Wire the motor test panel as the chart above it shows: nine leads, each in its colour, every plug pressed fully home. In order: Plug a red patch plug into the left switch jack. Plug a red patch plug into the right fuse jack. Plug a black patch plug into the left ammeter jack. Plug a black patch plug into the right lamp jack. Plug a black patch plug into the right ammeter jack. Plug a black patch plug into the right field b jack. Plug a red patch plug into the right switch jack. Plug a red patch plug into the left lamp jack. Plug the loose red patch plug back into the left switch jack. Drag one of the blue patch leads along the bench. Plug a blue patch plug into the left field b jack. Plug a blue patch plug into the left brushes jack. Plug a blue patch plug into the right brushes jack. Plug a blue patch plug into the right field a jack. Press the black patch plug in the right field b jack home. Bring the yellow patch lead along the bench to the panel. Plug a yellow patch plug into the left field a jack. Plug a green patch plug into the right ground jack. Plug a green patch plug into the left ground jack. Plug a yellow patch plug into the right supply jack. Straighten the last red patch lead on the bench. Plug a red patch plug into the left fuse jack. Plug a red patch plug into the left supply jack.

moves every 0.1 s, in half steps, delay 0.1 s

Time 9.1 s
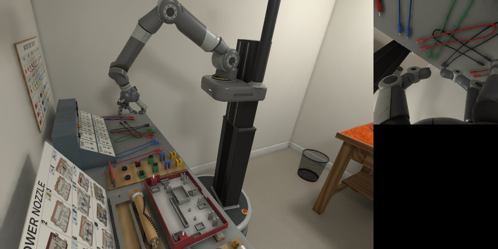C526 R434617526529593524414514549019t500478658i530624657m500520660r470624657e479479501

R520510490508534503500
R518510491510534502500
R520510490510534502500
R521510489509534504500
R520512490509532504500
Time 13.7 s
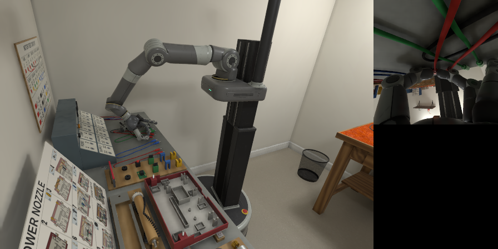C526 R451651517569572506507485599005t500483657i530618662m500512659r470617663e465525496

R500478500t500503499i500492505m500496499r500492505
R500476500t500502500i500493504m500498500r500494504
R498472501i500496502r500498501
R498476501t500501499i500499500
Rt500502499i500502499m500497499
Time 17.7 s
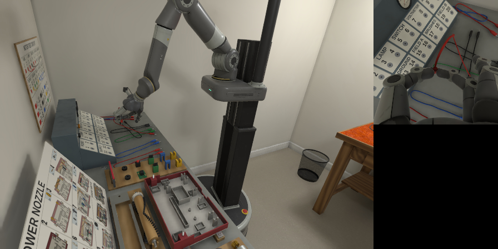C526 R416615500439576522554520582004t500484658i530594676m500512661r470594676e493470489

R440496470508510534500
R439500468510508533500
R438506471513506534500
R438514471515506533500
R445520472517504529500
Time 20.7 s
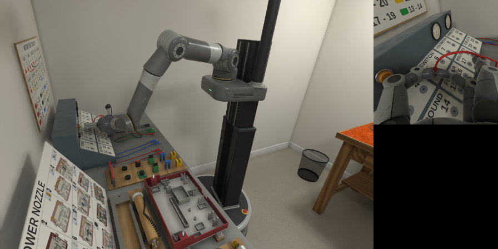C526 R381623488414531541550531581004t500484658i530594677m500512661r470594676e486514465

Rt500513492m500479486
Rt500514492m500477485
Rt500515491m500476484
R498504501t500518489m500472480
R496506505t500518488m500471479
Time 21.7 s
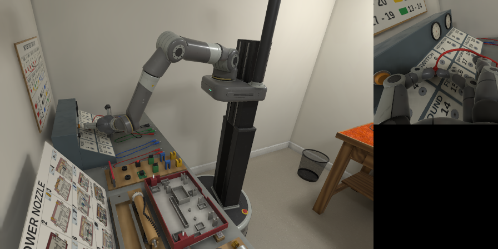C526 R380624489414531541550531581004t500485658i530595676m500512661r470594676e485516466

hold
Rm500469477
hold
hold
hold
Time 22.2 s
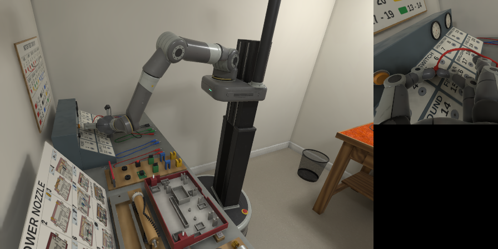C526 R379624489414531541550531581003t500486658i530595676m500512663r470594676e485516466

hold
R499504503
R502500504t500512492i500508497m500476483r500508497
Rt500502497i500520489m500492492r500520489
R499500503499500498500t500495500i500523486m500504497r500523486
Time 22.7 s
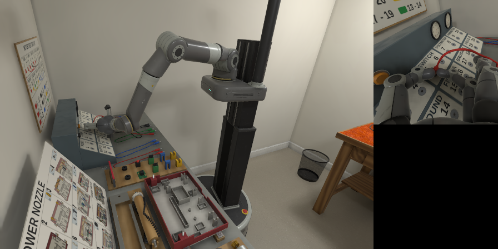C526 R379624489414531541550531581003t500486658i530599674m500512663r470598675e485516466

R500496504493496490500t500493500i500518488m500506497r500519487
R498494505486490480500i500514489m500507499r500514490e483440538
R498494505483488475500m500505500r500509493
R498494505483488475500t500499500m500502500
R497494504483486475500
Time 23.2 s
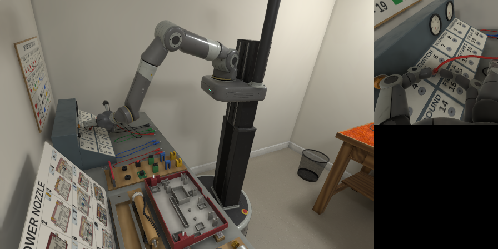C526 R379624490417547531549532581016t500479658i530624658m500519660r470624657e483506472

R498494505482486473500
R498494505480488474500m500499500
R498492505480488474500
R498494505482486473500
R498494505483488475500
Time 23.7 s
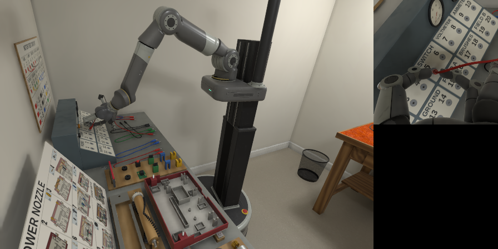C526 R379623490428569513548535581016t500479658i530625657m500518660r470625657e478491488

R497496504489492483500
hold
hold
hold
hold
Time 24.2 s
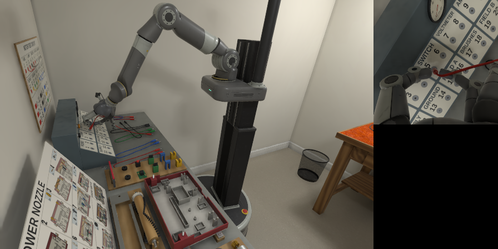C526 R379622490435576505547535581015t500479658i530625657m500518660r470625657e476486497

hold
hold
hold
hold
R502500499t500504500m500496500
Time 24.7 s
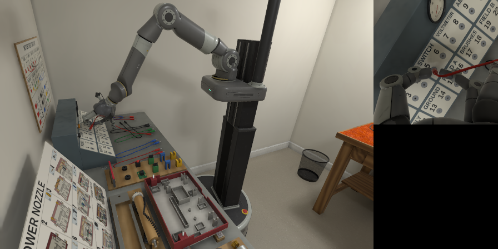C526 R379622491435576505547535581015t500479658i530625657m500518660r470625657e476486497

Rt500505500
Rm500495500
Rt500504500m500495500
Rt500504500m500495500
Rm500499500
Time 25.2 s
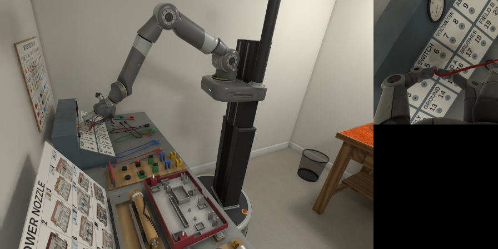C526 R379622491435576505547535581005t500484658i530625657m500513660r470625657e476486497

Rt500505497i500497503m500490495r500498502
Rt500512492i500493506m500479487r500494505
Rt500517488m500472480r500492507
Rt500518488i500492506m500472480r500492507
Ri500492506r500492506
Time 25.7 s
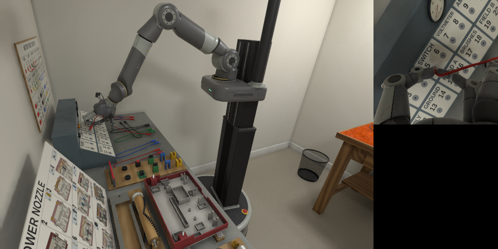C526 R379622490435576505547535581004t500485658i530619662m500512660r470619662e476486497

R498504501i500492506m500471480r500492506
R496510500i500492505r500492505
R492516497500500500500i500492505r500492505
R491520496i500492505r500493504
R490524494t500518488i500492505r500492504
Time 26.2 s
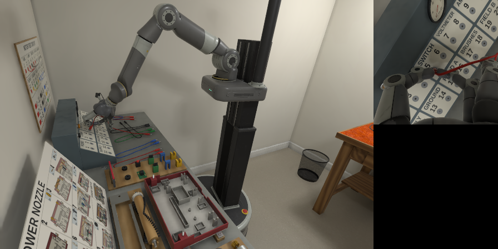C526 R379623490435576504547536581004t500485658i530607670m500513661r470607670e476487497

R488524495i500492504r500493504
Rr500493503
Rr500494503
Ri500496502
Rr500497501
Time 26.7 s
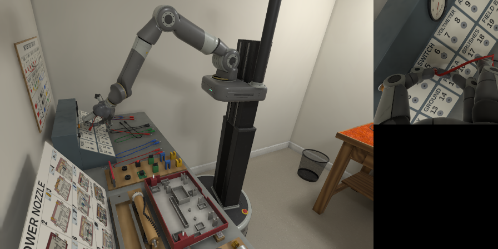C526 R378624490435576504547536581004t500485658i530598675m500513661r470597675e475489497

hold
hold
hold
R497510499t500516490i500502499m500473482r500503499
R501502502t500507495i500514492m500486491r500513493
R503500501t500496499i500522487m500502498r500521488
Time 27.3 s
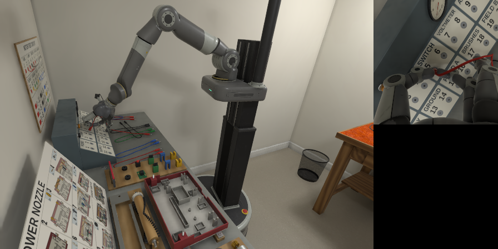C526 R378624490435576504547536581004t500485658i530596676m500512661r470596675e475488497

R503498501t500493500m500508499r500526483
R509488500t500492501i500516489m500510500
R516478496t500494500i500511491r500511491
R524468494t500497500m500503500
R527458491497500499500
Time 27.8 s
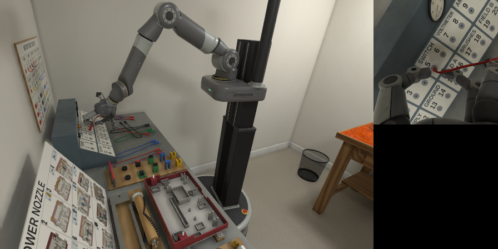C526 R381621490435576505547536581020t500478658i530622660m500521660r470624658e477485497

R520442487491500496500i500502498m500499500
R510428484484500495500
R505422484481500494500
R504422487480500492500t500501500
R503422485481500494500
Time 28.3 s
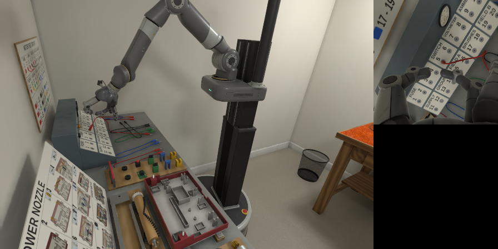C526 R385602486438578495549543576020t500477658i530624657m500520660r470625657e485471503

R508426489485498492500
R525440501490494485500
R547462512496488479500
R564498528501482475500
R572530544502480470500
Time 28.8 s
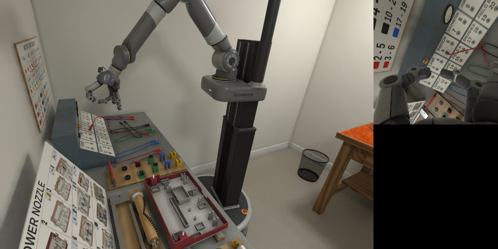C526 R393587485449585484550544575019t500478658i530625657m500520660r470625657e496458507

R573546550503480467500
R573550550505480466500e482508523
R573550550506480468500e479514515
R572552553508482467500e475520504
R568552550510482466500e471524497
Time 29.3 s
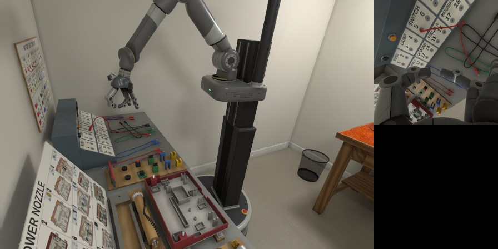C526 R414600499479596482546526585019t500478658i530625657m500520660r470625657e494458513

R566550549512482467500e471528492
R566550549512482467500
R565548548512482467500
R563548549515482468500
R564550546516482469500
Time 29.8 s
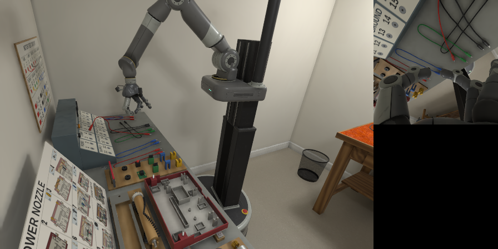C526 R433613513511599491535504593019t500478658i530625657m500520660r470625657e487465511

R563550544514482470500
R559548544514482470500
R549542538511484474500
R537536528509486478500
R525528519509488482500
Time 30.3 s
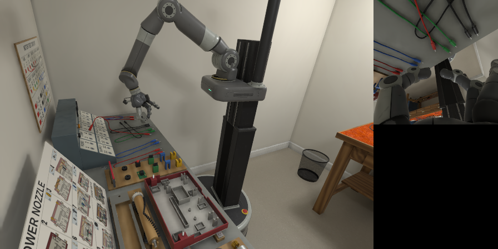C526 R449625524536593507518486597019t500478658i530625657m500520660r470625657e478478507

R514522511507492487500
R506512504503496492500
hold
hold
R490520498499492489500
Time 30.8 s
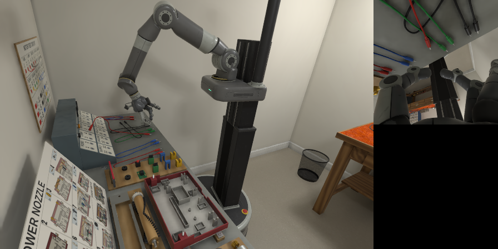C526 R452629527544589512512481597019t500478658i530625657m500520660r470625657e474485504

R479542495498484479500
R475554495497482472500
R478552496497482472500
R480550497498482474500
R480548497499482476500
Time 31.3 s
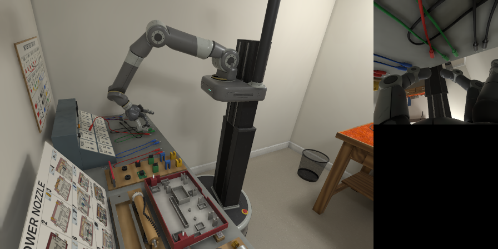C526 R447640526560578518493482598019t500478658i530625657m500520660r470625657e466505504

R487542497499490485500
R497532499
R503522501498500501500
R502520499
R499514498
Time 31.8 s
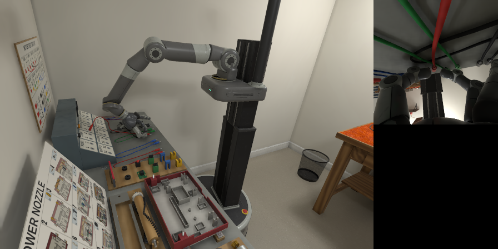C526 R445650525566572522485484598019t500478658i530625657m500520660r470625657e462523505

R500508500
Rt500503501m500495500
hold
Rt500503501m500495500
Rt500503501m500495500
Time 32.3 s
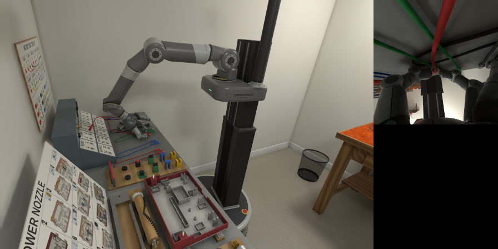C526 R445650525566573521485485598013t500481657i530625656m500517660r470625657e462524505

Rt500503501m500495500
Rm500495500
Rt500503501m500495500
Rt500499501m500498499
Rt500501499i500496504m500495497r500496504
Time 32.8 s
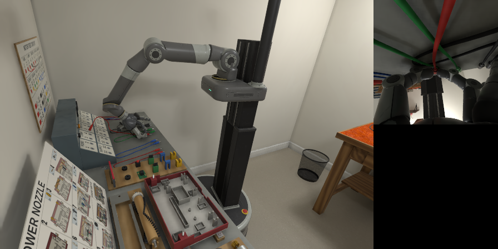C526 R445650524565573521485485598005t500483657i530625656m500512661r470625657e462524505

R500506504t500502499i500493506m500494496r500493506
R500502504r500493506
R500494504i500493506r500492506
R501486502i500492506r500492506
R502478499t500503499i500492506r500492506
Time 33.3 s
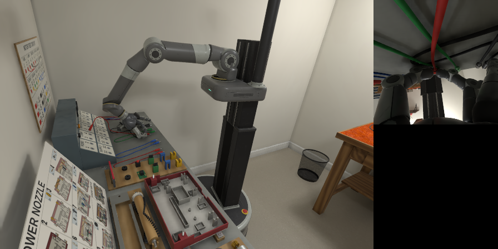C526 R445650525565572522485484598005t500483657i530620661m500511660r470617664e462523505

R502474499t500502499i500492506m500496498r500492505
R500472500t500502500i500493505m500497499r500495503
R500478500i500496503r500498501
R500490500i500499500
Rr500501499
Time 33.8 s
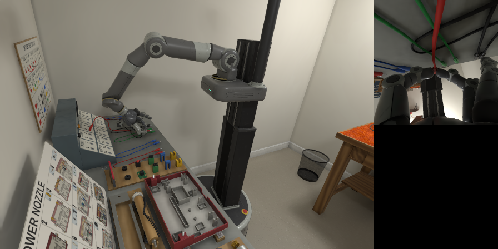C526 R445643525565573521485484598005t500483658i530609669m500511660r470608669e463517504

hold
hold
R500498500
R500496500t500503498m500494497r500501499
R500492500t500506497i500496503m500491495r500497502
R500488500t500506496i500492505m500490494r500494504
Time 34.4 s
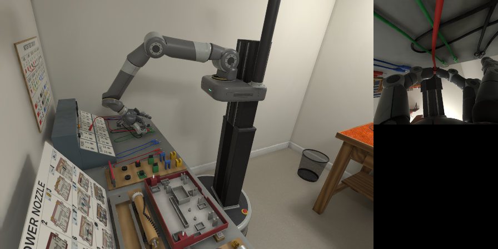C526 R445643525566572521485484598004t500483658i530610668m500511660r470609668e463517504

R500480500t500507496i500492505m500489494r500493504
R499470498i500492504r500492504
R495452487500500504500i500493503r500492504
R490438476497502513500i500494503r500493504
R489442470496506522500t500508495i500495502m500488493e528412497
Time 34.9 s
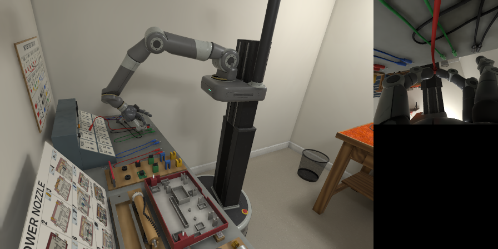C526 R445636524564574521486484598004t500483658i530600674m500510660r470600673e465510503

R488454472495508530500t500507496m500489494
R488462472492508533500i500498501
R490466471492508533500t500508495m500488493
R490470471492508533500t500509495m500486492
R488472472491510536500i500499501m500487493r500499500
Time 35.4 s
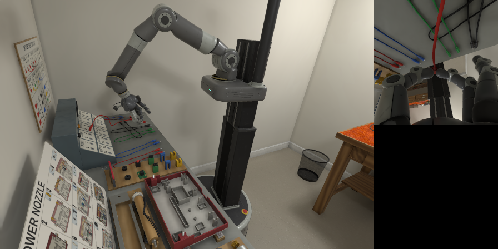C526 R441623515543589513496488599004t500483658i530595676m500510660r470595676e475486503

R487472471491510536500t500508495m500488493
R487474471492510533500t500509495i500499500m500486492
R487476471492510533500i500499500m500487492r500499500
R487476471490510534500t500508495m500488493
R486478469490510534500t500509494m500486491r500501500
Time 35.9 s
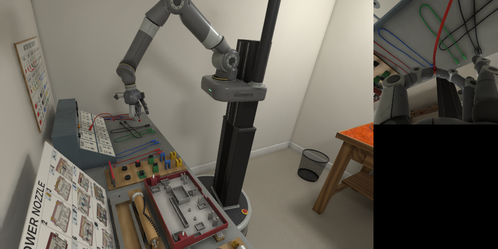C526 R437617507512599503508496600004t500483658i530594677m500510661r470594676e487468503

R485478467492512533500t500511494i500501500m500484490r500501500
R484480465492512533500t500512493m500482489
R485482463492512533500m500483489
R484482463492514533500m500482488
R483484462492516533500t500513492m500480487
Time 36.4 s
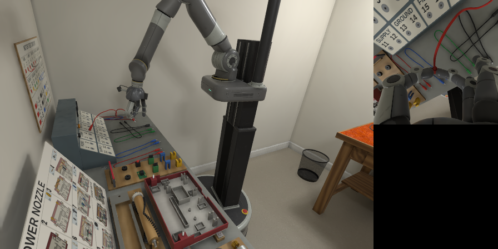C526 R432611497480598495519509598004t500483658i530595676m500511661r470594676e497458505

R481486458494516532500t500512492i500499500m500482488
R479486455494516532500t500513492m500480487
R478490453497516533500t500512492m500482488
R478494453497518533500t500513492m500480487
R477498451499518532500t500515490m500478485
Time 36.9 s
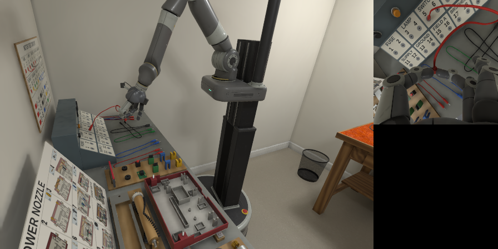C526 R426606486451587495529521593004t500483658i530594677m500511661r470594676e500457501

R475500450500518531500i500501500
R475502450503518532500e512544413
R475506450503518532500e514554405
R474512448506518533500e513566403
R473516451510518533500e513576403
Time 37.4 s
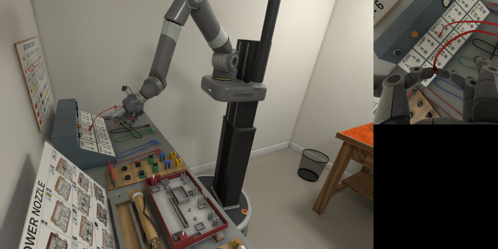C526 R418606473428569506537531587004t500483658i530595676m500511661r470594676e503467482

R474522453514516531500
R472524454515516530500
R472530454517516529500
R471536456519514528500
R472542463518510522500
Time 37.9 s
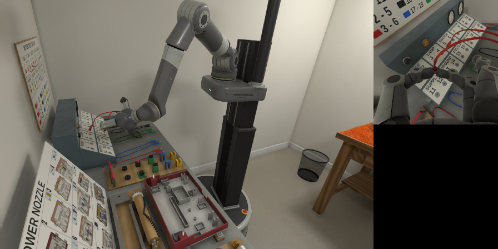C526 R410611460414544525541532585004t500483658i530595676m500511661r470594676e506490458

R476542470515506517500
R478538480507504510500t500513491i500499500m500480487
R483534484t500512492m500482488r500499500
R489520492t500511493i500499500m500484490
R497508499500498500500t500507495i500499501m500489494r500498501
